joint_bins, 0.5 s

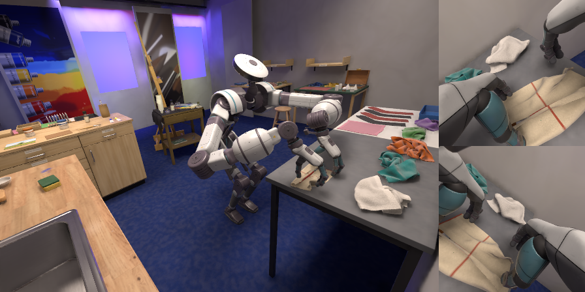R joints 85 54 -37 115 55 -86 35, 747 -272 858, -4 1 -100, 99 15 -4, 68, tips 21 13 153, 30 102 154, 5 103 154. L joints 122 21 -87 101 64 -90 82, 730 -94 834, -24 0 -97, -97 -5 24, 100, tips 21 2 153, 30 -118 154, 6 -118 155. Torso joints 280. Base. Camera 1107 -1068 1407, -72 57 -41, 65 76 -8

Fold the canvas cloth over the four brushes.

138 124 127 119 141 112 124 146 128 128 128 128 128 128 128 128 128 128 128 128 128 128 128 128 217 128 128 128 128 128 128 128 128 128 128 128 128 128
